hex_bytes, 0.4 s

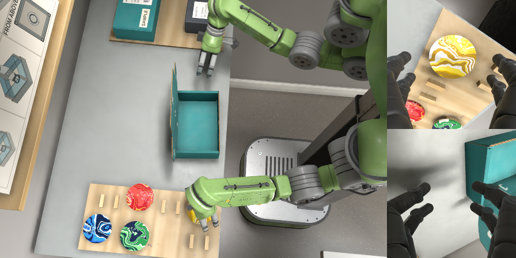R 38 1187 668, -20 91 -37, -12 -40 -91, 59, tips 18 -38 146, 18 37 146, -18 38 146, -18 -38 146. L 23 1221 170, 0 100 1, 40 1 -92, 118, tips 18 67 146, 18 -67 147, -18 -67 147, -18 67 147. Base. Camera 1287, 0 94 34, 100 0 0

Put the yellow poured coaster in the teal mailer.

8037FC7FD80080080086C8008008008008008008008008008008008007F681383380080080010B800800800800800800800800800800800800800800800
